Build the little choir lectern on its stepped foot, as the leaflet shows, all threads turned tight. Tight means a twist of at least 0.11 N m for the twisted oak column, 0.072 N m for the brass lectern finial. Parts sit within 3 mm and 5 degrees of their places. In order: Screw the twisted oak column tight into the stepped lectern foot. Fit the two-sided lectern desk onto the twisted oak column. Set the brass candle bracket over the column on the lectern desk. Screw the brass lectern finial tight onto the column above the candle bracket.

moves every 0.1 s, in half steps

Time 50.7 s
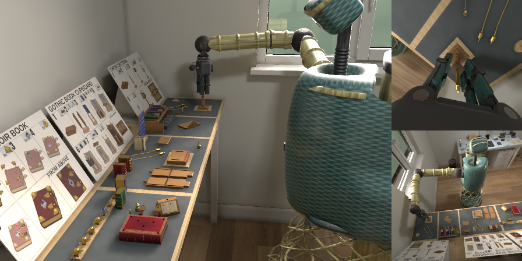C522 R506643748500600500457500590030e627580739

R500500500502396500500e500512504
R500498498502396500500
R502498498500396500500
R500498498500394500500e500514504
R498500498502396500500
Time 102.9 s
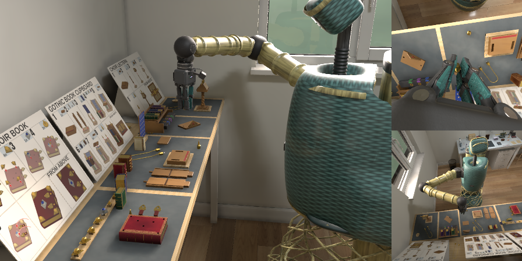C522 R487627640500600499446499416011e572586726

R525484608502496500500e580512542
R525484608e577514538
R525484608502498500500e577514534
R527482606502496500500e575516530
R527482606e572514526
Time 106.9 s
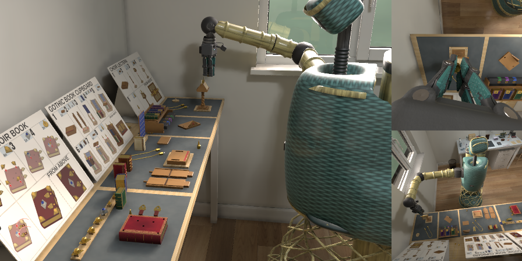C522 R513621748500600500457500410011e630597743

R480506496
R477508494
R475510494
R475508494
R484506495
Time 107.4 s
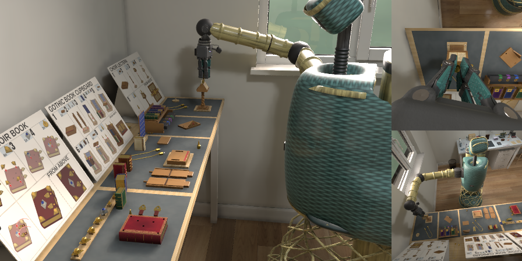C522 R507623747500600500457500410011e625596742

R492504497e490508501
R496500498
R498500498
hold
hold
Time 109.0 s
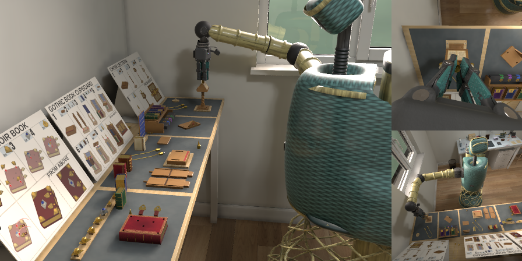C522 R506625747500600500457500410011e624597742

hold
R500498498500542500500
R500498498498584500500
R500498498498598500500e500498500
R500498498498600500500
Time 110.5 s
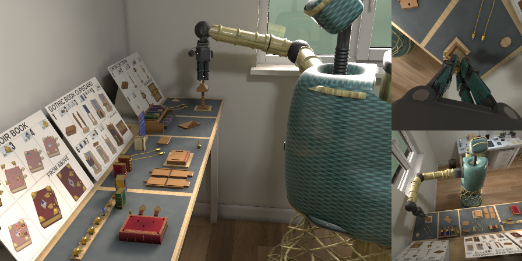C522 R506626747500600500478500597011e624594742

R500500498498602500500
R500500498498602500500e500500500
R500500498498600500500
R500500498498600500500
R500500498498602500500e504498500
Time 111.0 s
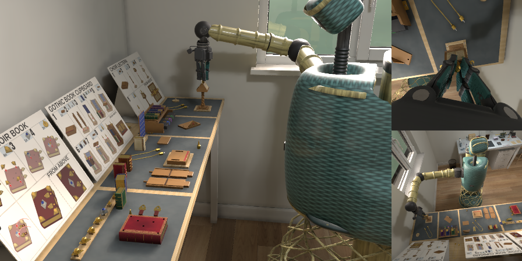C522 R506626747500600500566500575011e625593742

R500500498498602500500
R500500498498600500500
R500500498498600500500e502494498
R500500498498600500500
R500500498498600500500e500500500
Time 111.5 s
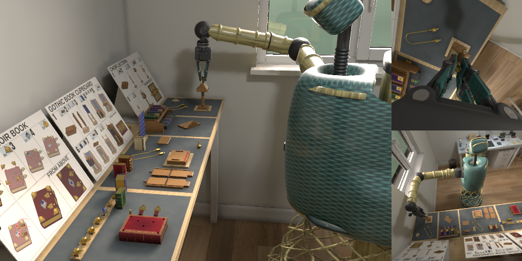C522 R506626747500600500600500491011e625591741

R500500498498602500500
R500500498498602500500
R500500498498600500500e500498500
R500500498498600500500
R500500498498582500500
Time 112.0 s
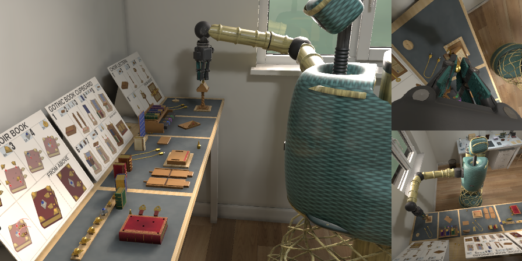C522 R506626747500600500552500414011e625590741

R500500498498542500500
hold
hold
R500500498500458500510e498510502
R500500498502418500504
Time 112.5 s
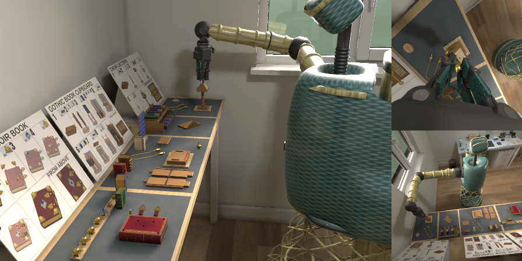C522 R506626747500600500560500420019e625590741

R500500498502402500500
R500498498500400500500e498504500
R500498498500398500500
R500500500502398500500e498510502
R500498498502400500500
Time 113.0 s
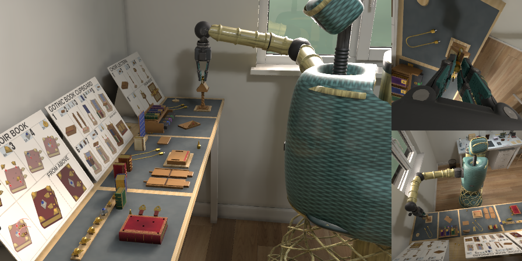C522 R506626747500600500600500502015e625592741

R500498498502400500500
R500498498502400500500e498504500
R500498498502400500500
R500500500502400500500e498510502
R500498498502400500500
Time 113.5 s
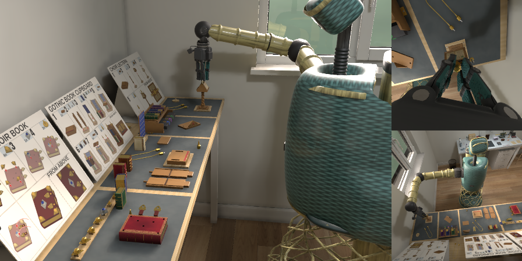C522 R506626747500600500557500582015e625593742

R500500498500400500500
R500498498500400500500e498504500
R500498498502398500500
R500498498502400500500e500510502
R500498498502400500500
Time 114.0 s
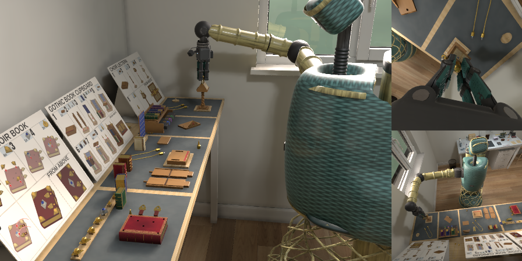C522 R506626747500600500468500595015e624594742

R500500500502400500500
R500498500502400500500e498504500
R500498498502400500500
R500500498502400500500e500510502
R500498498500398500500
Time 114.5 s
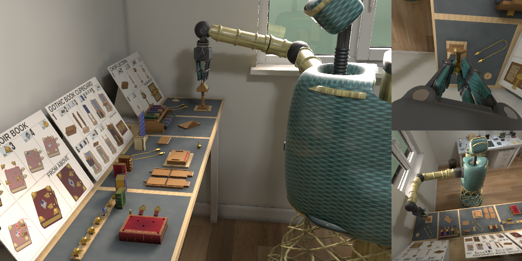C522 R506626747500600500404500529015e624596742

R500500498500398500500
R500498498502400500500e498504500
R500498498502400500500
R500498498502400500500
R500498498502400500500e498508502
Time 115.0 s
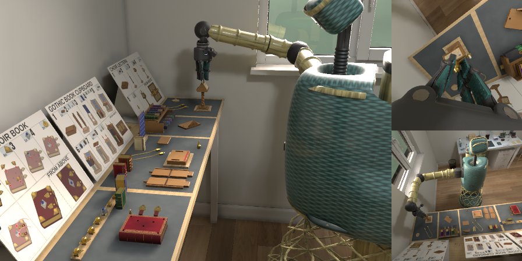C522 R506625747500600500420500440015e624596742

R500496498500400500500
R500498500500400500500
R500498500502426500500
R500498498502466500500
R500500498500492500500
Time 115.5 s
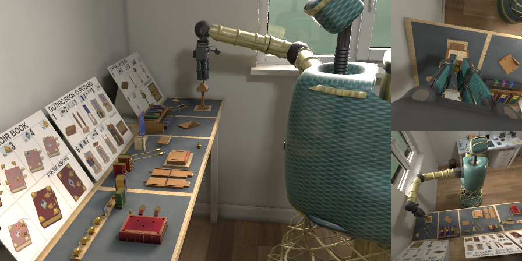C522 R506625747500600500471500404015e624597742

R500500498
R500498498500502500485
R500498498500526500500e500506500
R500498498500566500500
R500498500498592500500
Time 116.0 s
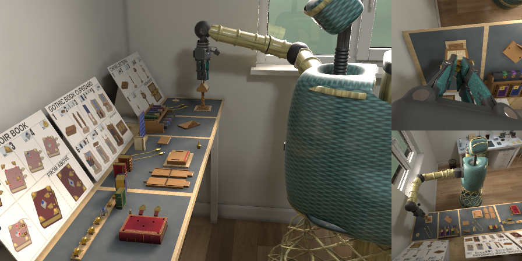C522 R506625747500600500442500419011e624597742

R500498498498600500500e502498500
R500498496500602500500
R500500498500602500500
R500498498498600500500e502500500
R500498498498600500500
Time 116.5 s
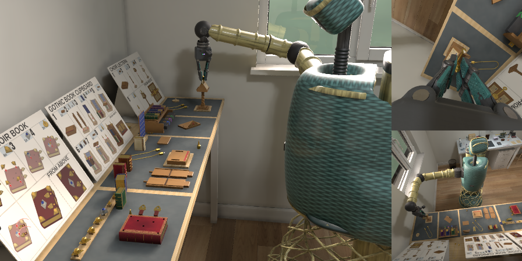C522 R506625747500600500400500500011e624596742

R500500498498600500500
R500498498498600500500e500498500
R500498498500600500500
R500500498498602500500
R500500498498602500500e500498500
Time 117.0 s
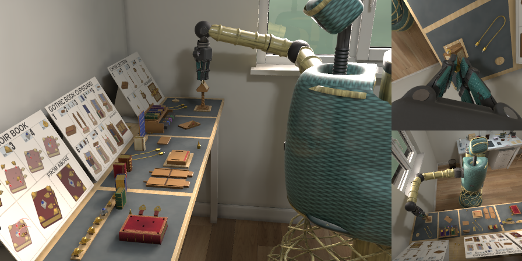C522 R506625747499600500441500581011e624594742

R500500498498600500500
R500500498498600500500
R500500498498600500500e502500500
R500500498498600498500
R500500498498600498500
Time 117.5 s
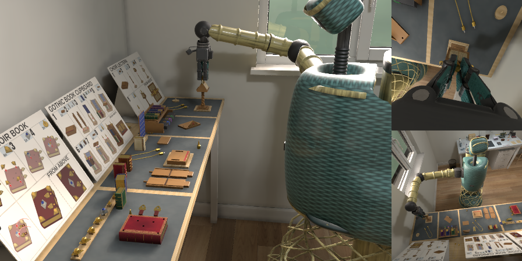C522 R506625747500600500531500595011e625594742

R500500498498600500500e502498500
R500500498498602500500
R500500498498602500500
R500500498498600500500e500494498
R500500498498600500500
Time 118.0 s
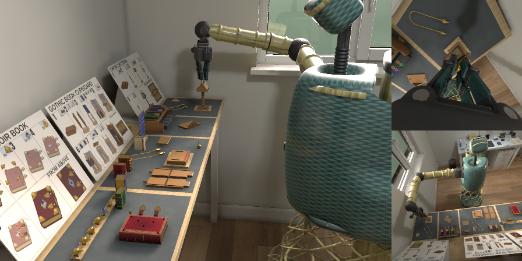C522 R506625747500600500595500531011e625592742

R500500498498600500500e500500500
R500500498498600500500
R500500498498602500500
R500500498498602500500e500498500
R500500498498600500500
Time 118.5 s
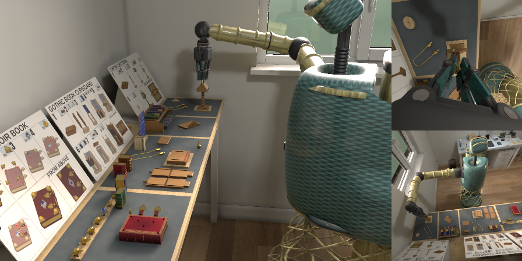C522 R506625747500600500581501441011e625591741

R500500498498600500500
R500500498498588500500e500494498
R500500498498550500500
hold
R500500498500502500500
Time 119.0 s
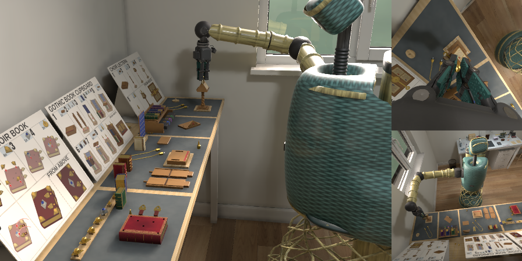C522 R506625747500600500542500409011e625590741

hold
hold
hold
R500500500500458500510
R500500498500416500504e498508502
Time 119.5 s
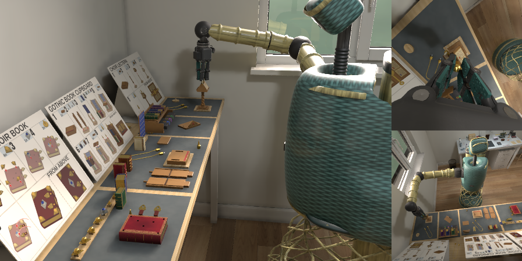C522 R506626747500600500560500420020e625590741

R500498498500400500500
R500498500502400500500e498508502
R500498498502400500500
R500500498502398500500e498510502
R500498498502400500500
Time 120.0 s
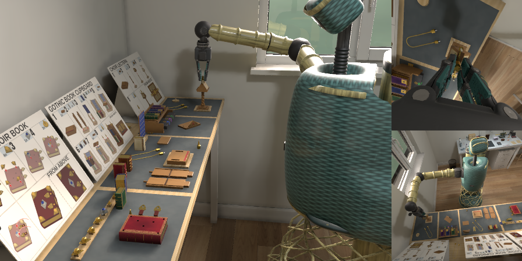C522 R506626747500600500600500502015e625592742

R500500498502400500500
R500498498502400500500e498504500
R500498498502400500500
R500500500502398500500e500510502
R500498498502398500500
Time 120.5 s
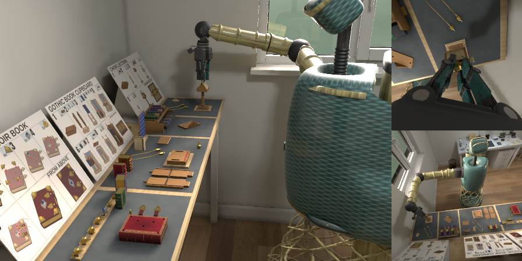C522 R506626747500600500557500582015e625593742

R500500498502400500500
R500498498502400500500e498504500
R500498498502400500500
R500498498502400500500e496510502
R500498498502400500500
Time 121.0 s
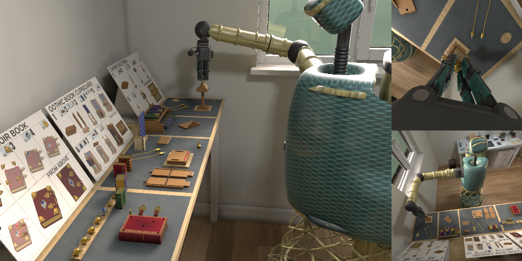C522 R506625747500600500467500595015e624595742

R500500498502400500500
R500500498502400500500e498504500
R500498498502398500500
R500498500502398500500
R500498500502400500500e494504500
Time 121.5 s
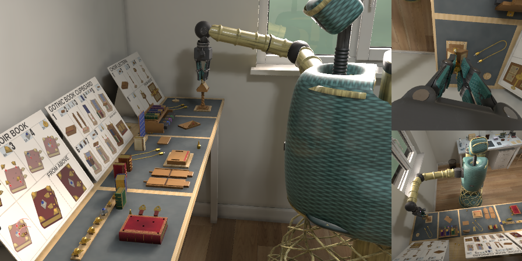C522 R506625747500600500404499529015e624595742

R500498498502400500500
R500500498502400500500e500510502
R500498498502400500500
R500500498502400498500
R500498498500400500500e498504500
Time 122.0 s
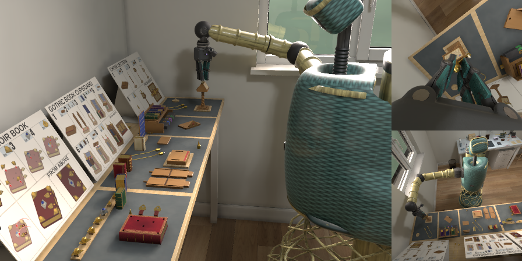C522 R506626747500600500420500440015e624596742

R500498498500400500500
R500500500502400500500e496504500
R500498498502426500500
R500498498500466500500
hold
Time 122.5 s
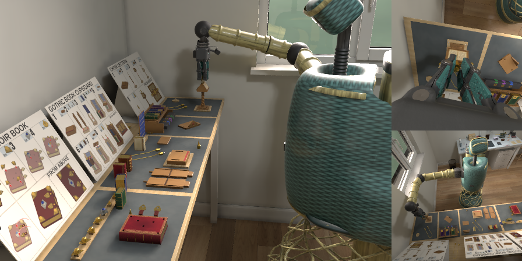C522 R506625747500600500471500404015e624597742

R500500498
hold
hold
R500498498500542500485
R500498498500584500500e498498500
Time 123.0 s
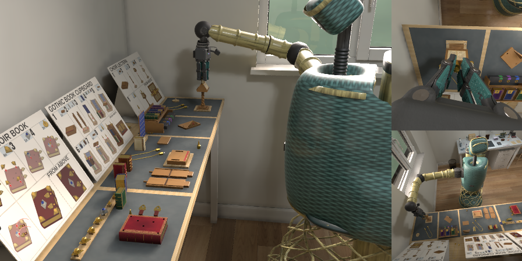C522 R506626747500600500451500413012e624597742

R500498498500600500500
R500498498498602500500e500500500
R500498498498602500500
R500498498500600500500
R500498498500600500500e500498500
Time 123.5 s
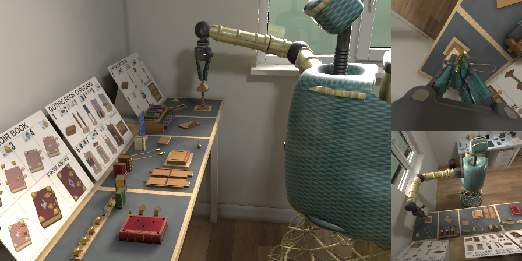C522 R506626747500600500401500489011e624596742

R500498498498600500500
R500500498498602500500
R500498498498602500500e502498500
R500498498498600500500
R500500498498602500500
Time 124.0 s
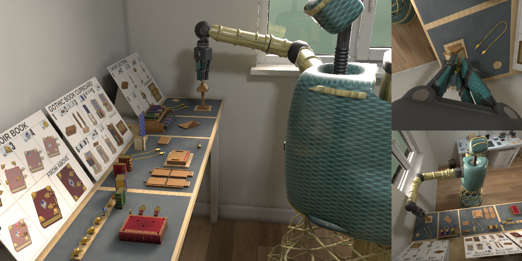C522 R506626747499600500433500574011e624595742

R500498498498602500500e500498500
R500498498498600498500
R500500498498600498500
R500498498498602500500e500494498
R500498498498602500500
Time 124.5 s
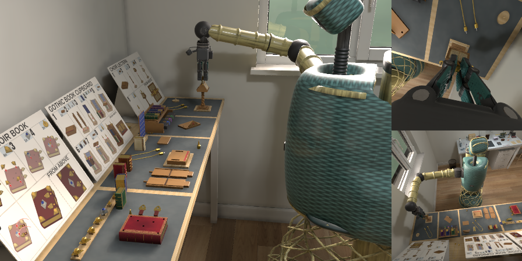C522 R506626747500600500522500597011e625594742

R500498498498602500500e500500500
R500498498498600500500
R500498498498600500500
R500498498498602500500e500498500
R500498496498602500500
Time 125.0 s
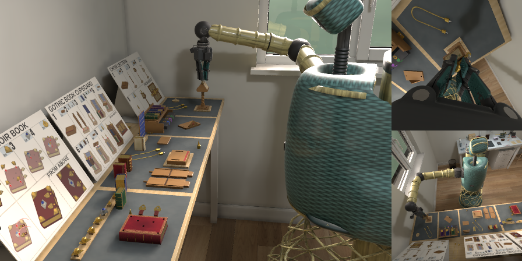C522 R506626747500600500592500539011e625593742

R500500498498600500500
R500498498498600500500e500494498
R500498498498602500500
R500498498498602500500e500498500
R500498498498600500500
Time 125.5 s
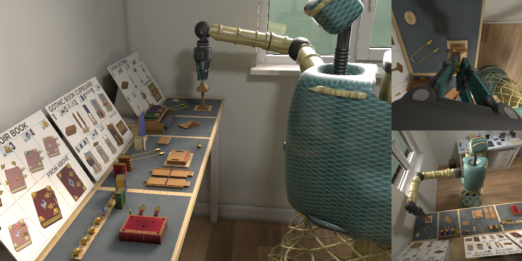C522 R506626747500600500585500448011e625591741

R500500498498600500500e500498500
R500498498498602500500
R500498498498576500500
R500498498498534500500
hold
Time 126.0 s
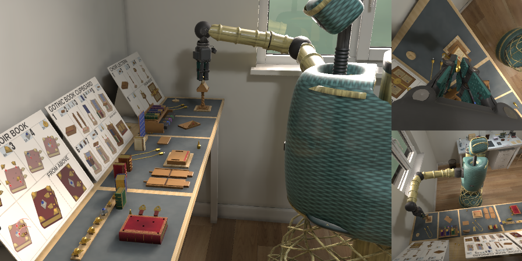C522 R506626747499600500539500408011e625590741

R500498498500500500500
R500498498500500500510
R500498498500474500504e498508502
R500498498502432500500
R500500500502406500500
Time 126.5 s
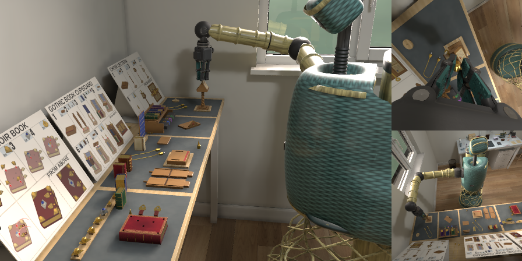C522 R506626747500600500566500425015e625591741

R500500498502400500500e498506500
R500500498502400500500
R500500498502398500500e498510502
R500496498502398500500
R500500498502400500500
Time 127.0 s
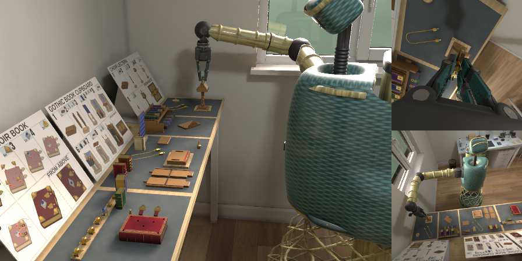C522 R506626747499600500599501510015e625592742

R500500498502400500500e498504500
R500498498502398500500
R500498500502398498500e498512502
R500498498502400500500
R500500498500400500500
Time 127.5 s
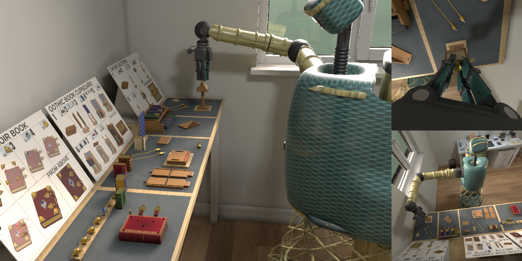C522 R506626747500600500550500587015e625594742

R500498498502398500500e498504500
R500498498502398500500
R500500498502398500500
R500498500502400500500e500508502
R500498498502400500500
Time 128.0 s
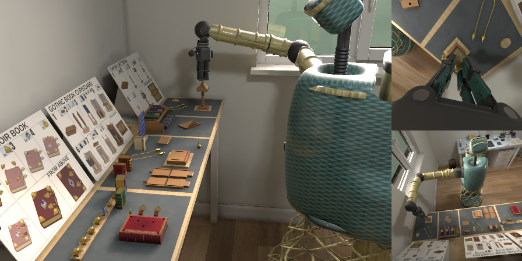C522 R506625747500600500459500591015e624595742

R500500498502398500500
R500500498502398500500e496504500
R500498498502398500500
R500500500502400500500e496506500
R500498498502400500500
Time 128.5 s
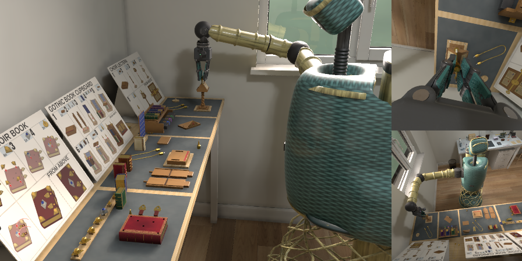C522 R506626747500600500402500519015e624596742

R500498498500400500500e500508502
R500498498500398500500
R502500500502398500500
R500498498502398500500e500506500
R500498498502398500500
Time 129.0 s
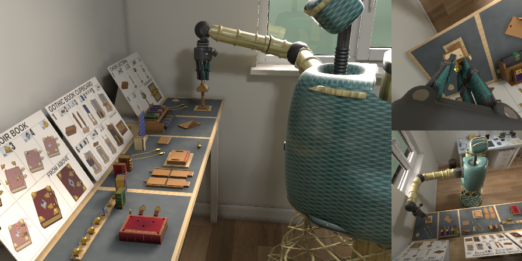C522 R506626747500600500428500431015e624597742

R500500498502400500500
R500498498502412500500e498504500
R500498498500450500500
R500500498500484500500
hold
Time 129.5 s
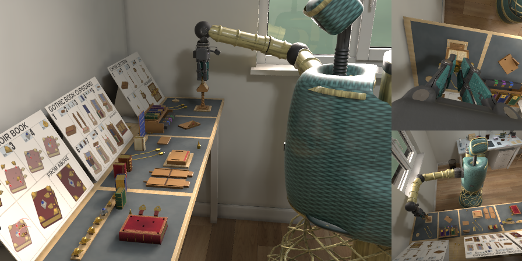C522 R506626747500600500471500404015e624598742

R500498498
R498498500500512500485
R500498500498550500500
R500498498498586500500e498496500
R500498496500598500500
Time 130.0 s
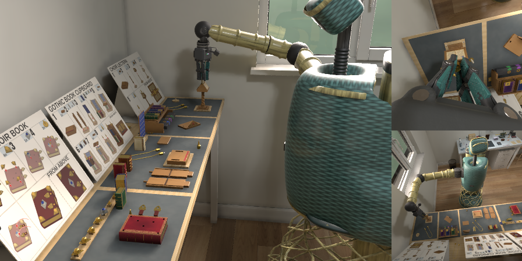C522 R506626747500600500433500426011e624597742

R500498496500600500500e500498500
R500498498498602500500
R500500500498600500500
R500500498498600500500e500498500
R500498496500600500500
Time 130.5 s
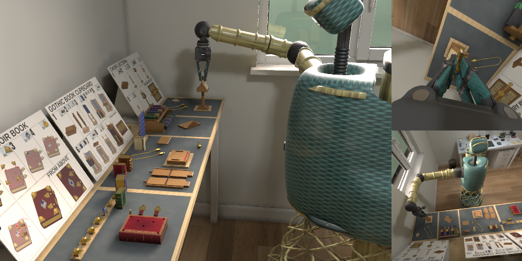C522 R506626747500600500401500511010e624596742

R500500498498602500500e500500500
R500500498498600500500
R500500498498600500500
R500500498498600500500e500498500
R500500498498600500500
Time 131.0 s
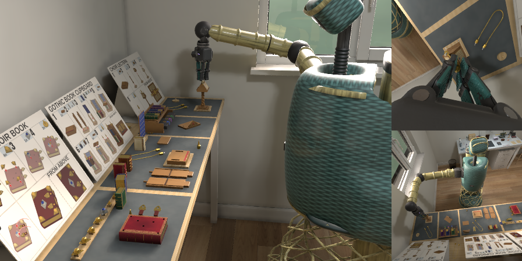C522 R506626747499600500451499587010e625595742

R500500500498600500500
R500500498498602498500e496500500
R500500498498602498500
R500500498498600500500
R500500498498600500500
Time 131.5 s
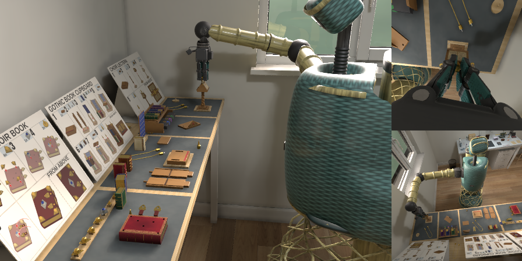C522 R506626747500600500542500591010e625594742

R500500498498600500500e500500500
R500500498498600500500
R500500498498600500500
R500500498498600500500e500494498
R500500498498600500500
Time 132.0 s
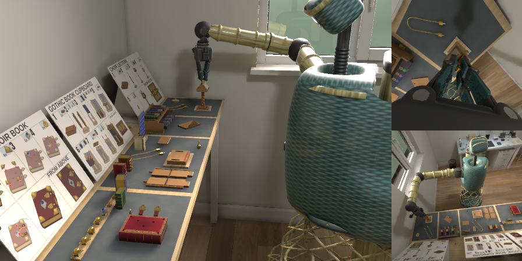C522 R506626747500600500598500520010e625592742

R500500498498602500500e500500500
R500500498498602500500
R500500498498600500500
R500500496498600500500e500498500
R500500498498600500500
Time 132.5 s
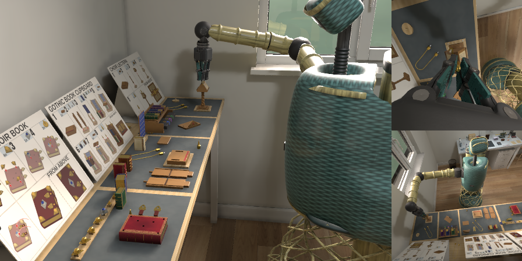C522 R506626747500600500574500432010e625591741

R500500498498598500500
R500500498498568500500
hold
hold
R500500498500500500500
hold
